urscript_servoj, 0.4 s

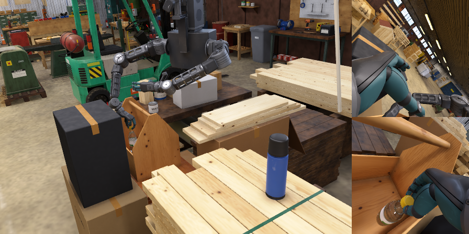R joints 66 61 -116 79 140 -46 -116, 394 -350 1089, -1 1 -100, -14 99 1, 23, tips 14 26 124, 22 64 125, 6 63 125, -10 43 55. L joints 94 28 -116 88 -143 -36 -41, 508 -102 1506, -57 -82 -5, -82 57 -1, 96, tips 15 12 123, 21 -104 125, 4 -106 125, -13 -107 122. Torso joints 760. Base. Camera 2023 1091 2090, -77 -49 -40, -50 86 -8
servoj([1.1540, 1.0605, -2.0321, 1.3835, 2.4440, -0.7978, -2.0160]) # right
rq_move(194) # right
set_thumb([0.014, 0.026, 0.124]) # right
set_index([0.022, 0.064, 0.125]) # right
set_middle([0.006, 0.063, 0.125]) # right
set_ring([-0.010, 0.043, 0.055]) # right
servoj([1.6339, 0.4913, -2.0166, 1.5387, -2.4986, -0.6255, -0.7242]) # left
rq_move(0) # left
set_thumb([0.015, 0.012, 0.123]) # left
set_index([0.021, -0.104, 0.125]) # left
set_middle([0.004, -0.106, 0.125]) # left
set_ring([-0.013, -0.107, 0.122]) # left
set_torso([0.760])
set_base([0.000, 0.000, 0.0000])

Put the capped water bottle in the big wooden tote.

servoj([0.8250, 0.8517, -1.7797, 1.0064, 2.4557, -0.8464, -2.1799]) # right
rq_move(235) # right
set_thumb([0.017, 0.055, 0.113]) # right
set_index([0.020, 0.047, 0.119]) # right
set_middle([0.006, 0.050, 0.119]) # right
servoj([1.6355, 0.4908, -2.0156, 1.5385, -2.4978, -0.6248, -0.7231]) # left
set_index([0.021, -0.106, 0.124]) # left
set_base([0.000, 0.000, 0.0001])
